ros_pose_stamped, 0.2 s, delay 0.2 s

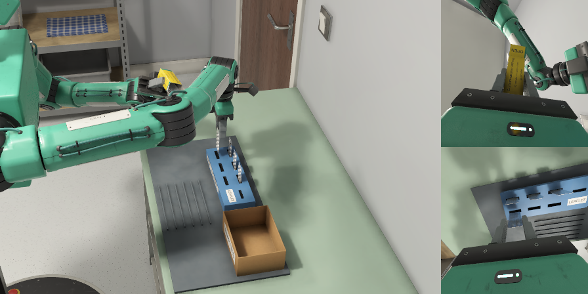R 650 123 137, 0 1 -100, 2 -100 -1, 34. L 503 142 307, 37 -71 59, 90 13 -41, 36. Base. Camera 352 -1312 1214, 16 77 -61, 98 -19 2
right_pose: {position: {x: 0.6503, y: 0.1232, z: 0.1370}, orientation: {x: -1.000, y: -0.008, z: 0.000, w: 0.005}}
right_gripper: {position: 0.0336}
left_pose: {position: {x: 0.5031, y: 0.1416, z: 0.3070}, orientation: {x: 0.124, y: 0.435, z: -0.646, w: 0.615}}
left_gripper: {position: 0.0365}
base: {forward: 0.0000, left: 0.0000, turn_left: 0.000}

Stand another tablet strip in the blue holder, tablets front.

right_pose: {position: {x: 0.6505, y: 0.1225, z: 0.1043}, orientation: {x: -1.000, y: -0.008, z: -0.001, w: 0.006}}
right_gripper: {position: 0.0316}
left_pose: {position: {x: 0.5031, y: 0.1417, z: 0.3071}, orientation: {x: 0.124, y: 0.435, z: -0.646, w: 0.615}}
left_gripper: {position: 0.0312}
base: {forward: 0.0001, left: 0.0000, turn_left: 0.000}
